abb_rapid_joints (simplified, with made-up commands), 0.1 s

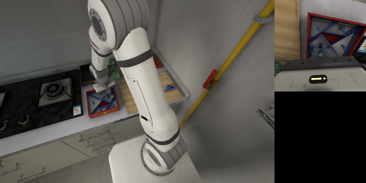R joints -21 26 122 -1 32 7, 467 157 60, 1 -1 -100, -25 97 -1, 11. Torso joints 485. Base. Camera -6 126 688, 57 -19 -80, -32 -95 0
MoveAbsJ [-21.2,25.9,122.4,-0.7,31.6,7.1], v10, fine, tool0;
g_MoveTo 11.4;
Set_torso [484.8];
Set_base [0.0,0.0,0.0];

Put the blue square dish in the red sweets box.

MoveAbsJ [-21.2,27.2,122.5,-0.8,30.0,7.1], v80, fine, tool0;
g_MoveTo 6.4;
Set_base [-0.1,0.0,0.0];
